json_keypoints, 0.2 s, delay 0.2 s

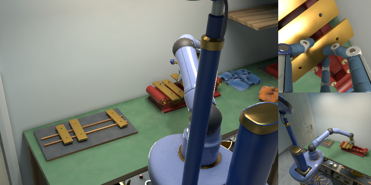R 631 -370 124, 38 -2 -93, 39 -90 18, 27, tips 0 -32 146, 4 2 136, -23 17 146. Base. Camera -627 735 1042, 71 -47 -52, -53 -85 4
{"arm": {"points": [585.4, -367.1, 234.7, 621.2, -348.3, 119.3, 639.9, -391.0, 127.9], "thumb": [0.0, -31.8, 146.3], "index": [3.9, 2.1, 136.3], "middle": [-23.3, 17.0, 146.1]}, "base": [0.0, 0.0, 0.000]}

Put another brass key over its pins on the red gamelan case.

{"arm": {"points": [586.5, -368.3, 231.5, 623.9, -356.2, 117.0, 636.6, -385.2, 122.6], "thumb": [-1.0, -10.0, 137.3], "index": [3.2, 1.5, 135.6], "middle": [-3.7, -6.4, 132.1]}, "base": [0.0, -0.2, 0.000]}
